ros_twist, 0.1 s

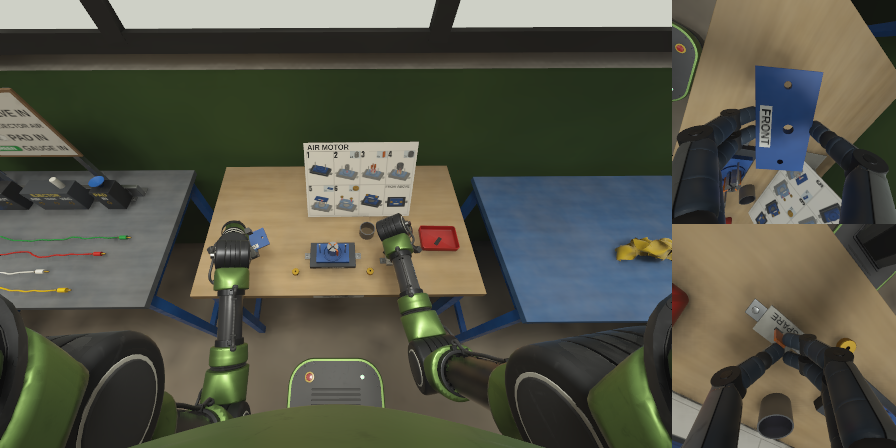R 519 -208 56, -8 0 -100, -73 68 6, 0, tips 0 -8 145, 12 7 147, -12 5 146. L 499 282 172, 32 5 -95, 85 42 31, 53, tips 0 35 145, 12 -35 146, -12 -35 146. Base. Head 0 58. Camera 102 0 927, 53 0 -85, 0 -100 0

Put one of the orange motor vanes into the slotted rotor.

right_twist: {linear: {x: -0.003, y: 0.070, z: 0.100}, angular: {x: 0.05, y: -0.41, z: 0.26}}
right_gripper: {position: 0.000}
right_thumb: {thumb_x: 0.000, thumb_y: 0.000, thumb_z: 0.000}
right_index: {index_x: 0.000, index_y: 0.000, index_z: 0.000}
right_middle: {middle_x: 0.000, middle_y: 0.000, middle_z: 0.000}
left_twist: {linear: {x: 0.000, y: 0.000, z: 0.000}, angular: {x: 0.00, y: 0.00, z: 0.00}}
left_gripper: {position: 0.039}
left_thumb: {thumb_x: 0.000, thumb_y: 0.000, thumb_z: 0.000}
left_index: {index_x: 0.000, index_y: 0.000, index_z: 0.000}
left_middle: {middle_x: 0.000, middle_y: 0.000, middle_z: 0.000}
cmd_vel: {linear: {x: 0.000, y: 0.000}, angular: {z: 0.00}}
head: {pan: 0.00, tilt: 0.00}
